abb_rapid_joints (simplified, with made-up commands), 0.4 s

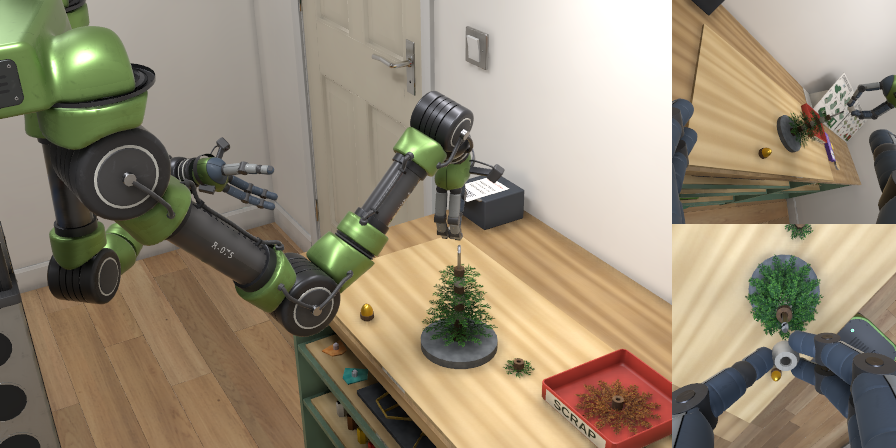R joints -8 34 99 23 -98 154, 645 -100 254, 0 0 -100, -71 -70 0, 10, tips 0 -15 145, 12 12 147, -12 12 147. L joints 49 -12 113 113 -102 67, 448 288 222, 81 -54 -22, -19 -61 77, 126, tips 0 75 145, 12 -74 147, -12 -74 147. Torso joints 621. Base. Camera -57 -1266 1005, 34 81 -48, 91 -41 -6
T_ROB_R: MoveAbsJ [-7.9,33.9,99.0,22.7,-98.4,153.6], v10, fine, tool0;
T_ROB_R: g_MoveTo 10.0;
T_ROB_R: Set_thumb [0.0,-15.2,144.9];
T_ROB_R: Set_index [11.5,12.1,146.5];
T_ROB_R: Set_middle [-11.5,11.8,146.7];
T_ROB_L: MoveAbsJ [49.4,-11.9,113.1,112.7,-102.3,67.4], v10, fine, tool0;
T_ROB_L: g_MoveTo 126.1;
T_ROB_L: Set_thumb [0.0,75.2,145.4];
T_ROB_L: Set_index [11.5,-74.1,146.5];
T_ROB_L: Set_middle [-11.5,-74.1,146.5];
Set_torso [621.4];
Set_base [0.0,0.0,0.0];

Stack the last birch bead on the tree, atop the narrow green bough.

T_ROB_R: MoveAbsJ [-7.6,34.1,98.1,22.9,-97.8,152.9], v10, fine, tool0;
T_ROB_R: g_MoveTo 0.0;
T_ROB_R: Set_thumb [0.0,-8.3,142.1];
T_ROB_R: Set_index [11.5,5.5,144.0];
T_ROB_R: Set_middle [-11.5,5.2,144.5];
Set_base [0.1,0.0,0.0];
